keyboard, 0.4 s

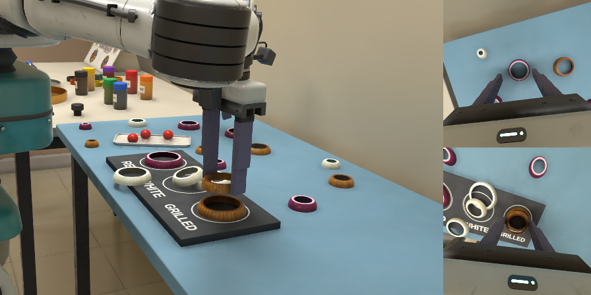R 19 293 796, 1 100 1, 59 0 -81, 66. L 48 316 1310, 22 97 9, 37 0 -93, 85. Camera 361, 2 29 96, 100 -5 0

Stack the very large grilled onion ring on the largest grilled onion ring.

R> f16 s4 x1 L> d13 f7 s1 e1
